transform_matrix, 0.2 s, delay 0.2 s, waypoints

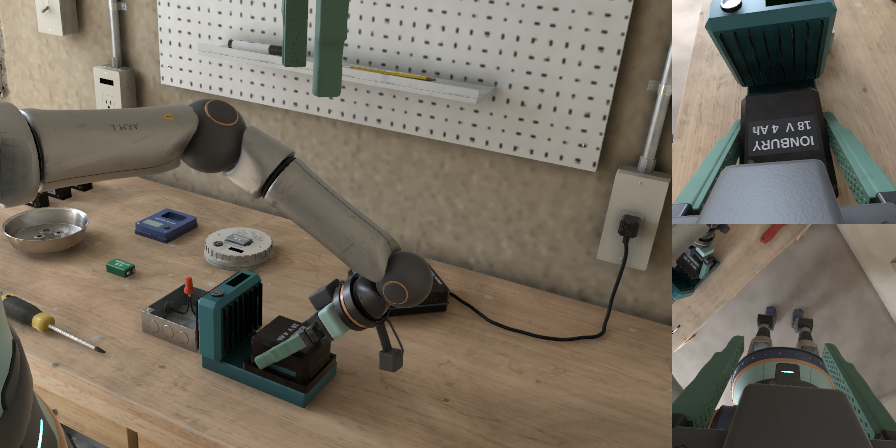R 346 30 505, 0 0 -100, 0 -100 0, 80. L 407 343 52, -51 52 -68, 72 69 -1, 75. Camera 216 -453 608, 28 87 -41, 96 -28 6
right matrix: 1.000 0.001 0.000 0.346 0.001 -1.000 0.002 0.030 0.000 -0.002 -1.000 0.505; gripper: 0.080
left matrix: -0.465 0.721 -0.514 0.407 0.499 0.693 0.520 0.343 0.731 -0.015 -0.682 0.052; gripper: 0.075

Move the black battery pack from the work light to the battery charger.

left matrix: -0.465 0.721 -0.514 0.406 0.500 0.693 0.519 0.345 0.730 -0.015 -0.683 0.045
